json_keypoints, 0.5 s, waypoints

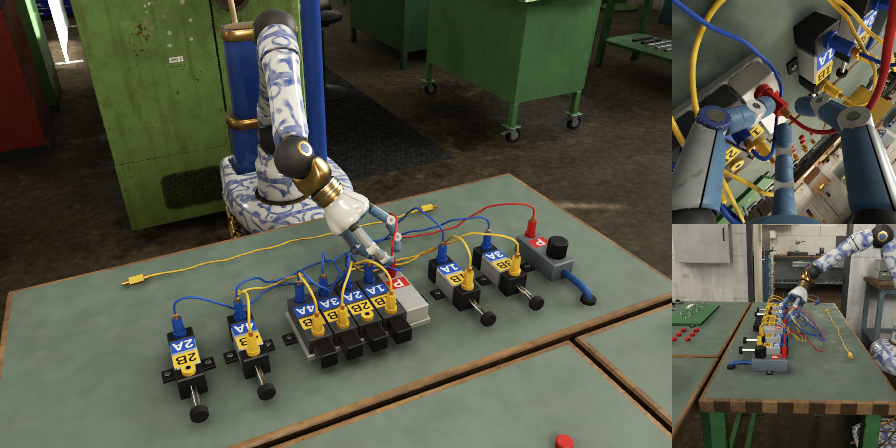R 615 35 91, 45 53 -72, 59 42 69, 23, tips 0 -18 147, 17 11 146, -17 10 146. Base. Camera 1383 -368 701, -79 31 -53, 39 92 -3
{"arm": {"points": [560.0, -28.5, 176.8, 601.8, 25.6, 75.9, 627.3, 43.8, 105.4], "thumb": [0.0, -18.3, 147.1], "index": [17.0, 10.7, 146.4], "middle": [-17.4, 10.0, 146.2]}, "base": [0.0, 0.0, 0.000]}

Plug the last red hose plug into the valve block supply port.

{"arm": {"points": [536.9, -44.7, 209.5, 579.1, 9.7, 109.0, 604.0, 27.4, 137.8], "thumb": [0.0, -18.6, 147.1], "index": [16.8, 9.7, 146.4], "middle": [-16.7, 9.0, 146.2]}, "base": [0.0, -0.1, -0.001]}
